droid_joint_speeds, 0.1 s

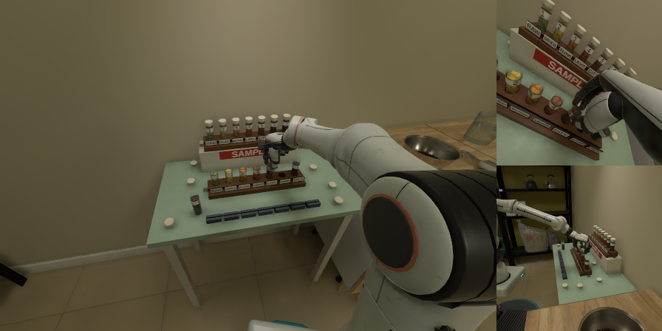R joints -9 8 105 10 28 -28, 682 156 109, 11 6 -99, 94 30 13, 22, tips 21 45 177, 34 89 178, 8 89 177, -15 61 80, -31 59 73. Torso joints 355. Base. Head 7 38. Camera 27 168 614, 78 10 -62, 13 -99 0

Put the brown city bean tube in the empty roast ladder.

[0.01, 0.01, 0.05, 0.06, -0.06, -0.04, 0.94, 0.000, 0.000, 0.000, 0.000, 0.000, 0.000, 0.000, 0.000, 0.000, 0.000, 0.000, 0.000, 0.000, 0.000, 0.000, 0.000, 0.000, 0.000, 0.00, 0.00, 0.00]
